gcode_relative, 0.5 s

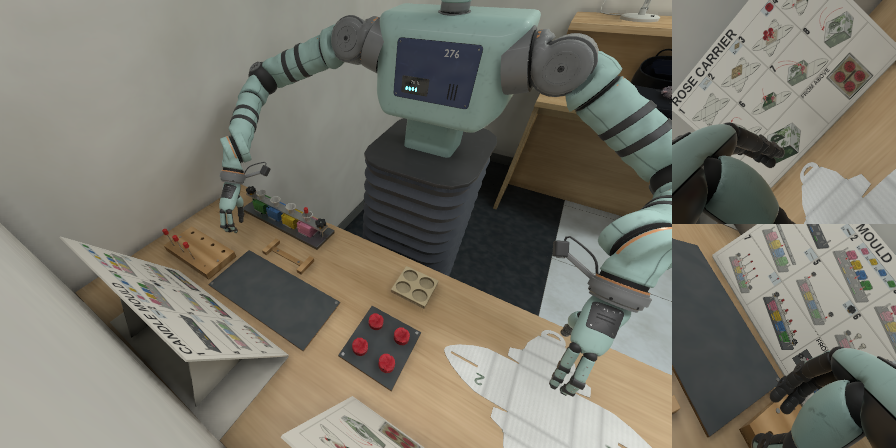R 459 -354 907, 2 1 -100, 96 29 3, 28, tips 13 19 104, 20 60 106, 5 59 105. L 450 400 982, 0 0 -100, -100 0 0, 81, tips 13 10 103, 18 -89 104, 3 -89 105. Base. Camera 813 236 1467, -60 -43 -67, -56 83 -3

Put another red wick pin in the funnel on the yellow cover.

T1 G91 G1 X93.8 Y-67.7 Z2.3 A-0.1 B1.5 C-14.8 S28.4
